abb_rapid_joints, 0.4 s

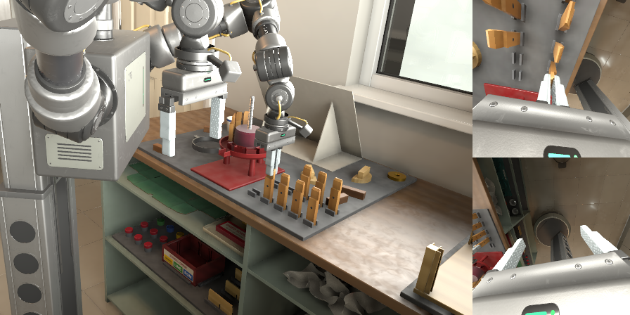R joints 161 52 -113 141 -79 52 -149, 300 -320 328, 0 0 -100, -58 -82 0, 110. L joints 116 9 -119 108 -58 17 -38, 479 82 108, 0 0 -100, -71 -70 0, 6. Torso joints 681. Base. Camera 363 -1053 598, 1 93 -38, 100 2 8
T_ROB_R: MoveAbsJ [160.7,51.5,-113.4,141.3,-79.0,52.3,-148.9], vmax, fine, tool0;
T_ROB_R: g_MoveTo 110.0;
T_ROB_L: MoveAbsJ [115.9,8.6,-119.5,108.0,-58.5,16.7,-38.0], vmax, fine, tool0;
T_ROB_L: g_MoveTo 5.6;
Set_torso [681.0];
Set_base [0.0,0.0,0.0];

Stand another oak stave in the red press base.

T_ROB_R: MoveAbsJ [160.8,51.5,-113.3,141.4,-78.9,52.4,-148.7], vmax, fine, tool0;
T_ROB_L: MoveAbsJ [119.2,9.6,-117.4,108.5,-60.2,20.4,-36.2], vmax, fine, tool0;
T_ROB_L: g_MoveTo 0.5;
Set_base [0.1,0.0,0.0];
